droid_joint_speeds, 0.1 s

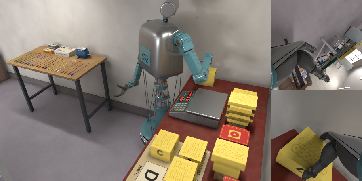R joints 11 34 -30 118 33 -66 2, 395 -148 900, 1 2 -100, 78 63 2, 96, tips 15 -25 115, 21 117 116, 4 118 117. L joints -10 12 -123 27 112 -49 14, -379 236 739, -92 2 39, 39 1 92, 96, tips 15 12 123, 21 -106 124, 4 -106 125. Torso joints 400. Base. Camera -970 -1553 1933, 34 77 -54, 89 -45 -7

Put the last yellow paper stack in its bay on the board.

[0.00, 0.00, 0.00, 0.01, 0.00, 0.00, 0.00, 0.00, 0.001, 0.040, 0.013, 0.007, -0.024, 0.024, 0.000, -0.026, 0.019, 0.00, 0.00, 0.00, -0.01, 0.00, 0.00, -0.01, 0.00, 0.000, 0.000, 0.000, 0.000, 0.000, 0.000, 0.000, 0.000, 0.000, 0.000, 0.000, 0.000, 0.00]
